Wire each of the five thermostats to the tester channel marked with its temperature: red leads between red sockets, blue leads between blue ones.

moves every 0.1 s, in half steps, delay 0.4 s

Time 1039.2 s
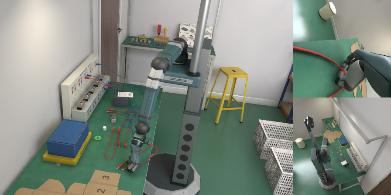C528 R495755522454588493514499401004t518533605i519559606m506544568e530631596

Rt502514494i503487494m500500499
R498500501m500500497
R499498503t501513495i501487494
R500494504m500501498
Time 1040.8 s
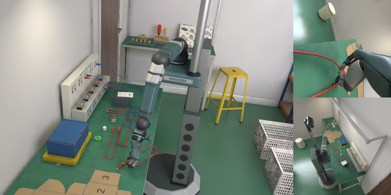C528 R495748522454588493514499401001t519535606i519557607m506545563e530624595

R491410505504498502500t501514493i503486492
R488394507505496504500t501513494i503487492
R486380508508494505500t501516492i503485490
R486374508508494505500t502518490i504483488
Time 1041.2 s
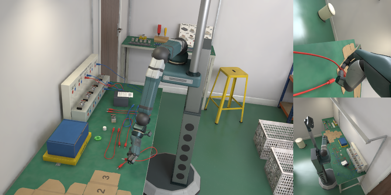C528 R494739523453588493515501401001t518535606i518557608m506545563e530617596

R486370508508494505500t502521487i504481485
R485370509508494505500t503523485i505478483
R484370512508494505500t503525483i506477481
R484372517509494506500t504526482i506476479
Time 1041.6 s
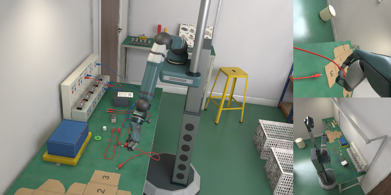C528 R492717524450587495518505402001t518535606i519556608m506545563e530599600

R487372520509492506500t503526482
R486372523509492506500
R485372526510494505500
R486374527510494505500
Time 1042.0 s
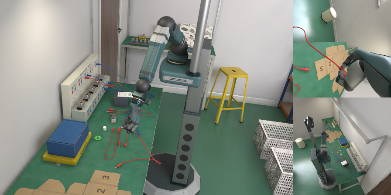C528 R489691526447585497522510403000t518536606i519556608m506545563e533580609

R486374530510492505500
R486374534509492506500
R486374539509492506500
R486378542510494505500
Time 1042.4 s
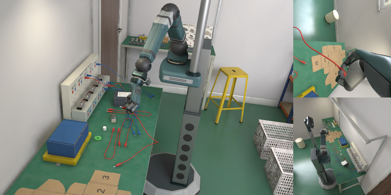C528 R487664531444583499527517405000t519536606i519557608m506545563e537565621

R486382549510494505500
R485384556510494505500
R486390568510494505500
R483398579510496505500
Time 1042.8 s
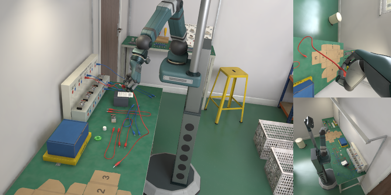C528 R485639538440580501531524408000t519536606i519557608m506545563e542555633

R482408589512498504500
R481418599512500504500
R482430608512502504500
R483440617511502503500
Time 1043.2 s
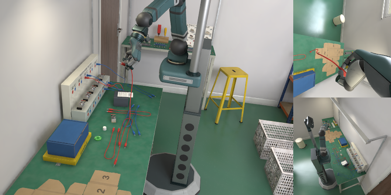C528 R482616550437577504534532412000t519536606i519557608m506545563e547548645

R483450621511504503500
R481458625511506503500
R481464625511508503500
R482466626513510502500
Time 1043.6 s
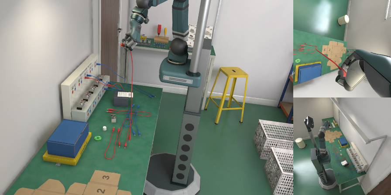C528 R480599570434575509533539414000t519536606i519557608m506545563e553543658

R481468629512510500500
R481468629513512499500
R484470630516514492500
R484474630521516485500
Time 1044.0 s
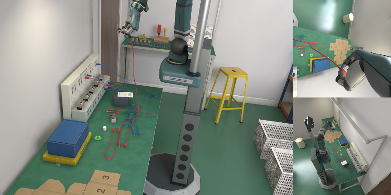C528 R477591595433573516529546416000t519536606i519557608m506545563e561541671

R487478631522518482500
R488480632519518481500
R493482636516520481500
R495486637513522480500
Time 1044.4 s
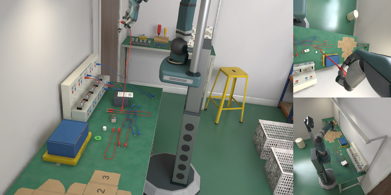C528 R476584620437572529524553419000t519536606i519557608m506545563e569541678

R495490637512524481500
R498492638509526485500
R504494639505528490500
R508494638505530492500
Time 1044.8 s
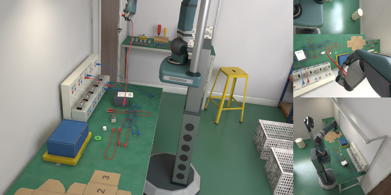C528 R475580646451575545522560423000t519536606i519557608m506545563e571542677

R513496638503530493500
R514498637502532496500t502525482i506475478
R519500637503532498500
R523502636502532499500
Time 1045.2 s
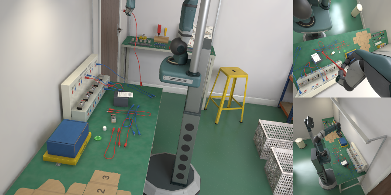C528 R477578673467577556514562423000t519536606i519557608m506545563e572542675

R524508638504532502500
R523518636504532507500
R523534632506530510500
R523546625507528512500
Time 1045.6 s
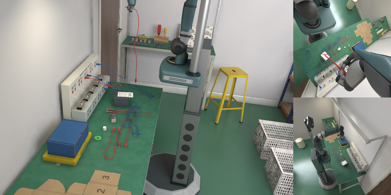C528 R481578699482576562499563422000t519536606i519556608m506545563e572542673

R523550610511526514500
R518548594512522516500
R516540575512518516500
R514532560510514513500
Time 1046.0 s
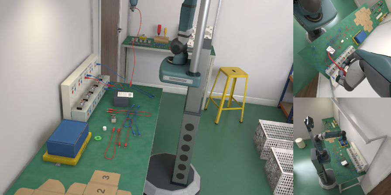C528 R486582724493574567480565426000t518536606i519556608m506545563e570541671

R509520537
hold
Rt502523484i506476479
Rt501520488i505479483m500501499
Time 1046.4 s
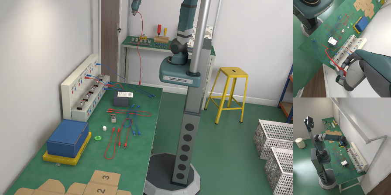C528 R490591741496568573463567435000t518536606i519556608m506545563e570541669

Rt501521486i505478481
R499500503t502523484i506476479
Rt502525483i506475478
Rm500499501
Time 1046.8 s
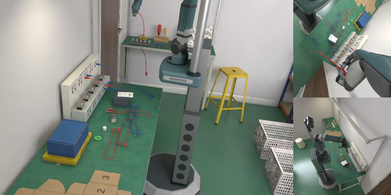C528 R490593744496567574461567437000t518536606i519556608m506545563e570541669

hold
Ri506475477
hold
hold
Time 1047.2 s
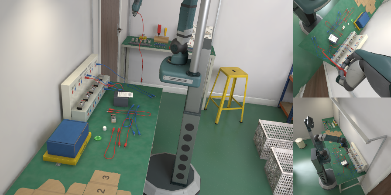C528 R490593744496567574461567437000t518536606i519557608m506546562e570541669

hold
hold
hold
hold
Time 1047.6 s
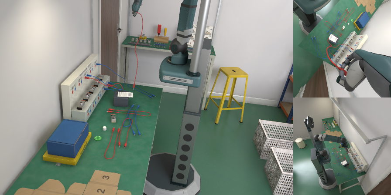C528 R490593744496567574461567437000t516536606i519557608m506545563e570541669

hold
hold
hold
hold
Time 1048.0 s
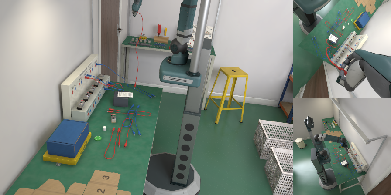C528 R490593744496567574461567437000t516536606i519557608m506545563e570541669

hold
hold
hold
hold
